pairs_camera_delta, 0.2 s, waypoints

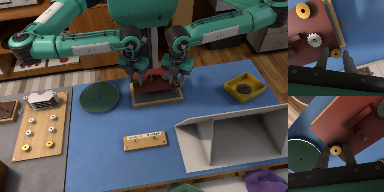R -33 -63 962, 6 65 76, 92 26 -30, 34. L 131 -57 941, 7 65 76, 92 25 -30, 34. Base. Camera 784, -7 -65 -76

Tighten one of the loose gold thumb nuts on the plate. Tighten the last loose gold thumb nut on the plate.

R: position x=+0 y=+0 z=+0 rotation rx=-2.1 ry=-19.5 rz=-22.7 | L: position x=+0 y=-1 z=-1 rotation rx=-2.1 ry=-19.5 rz=-22.7 | base forward=+0 left=+0 turn_left=+0.0
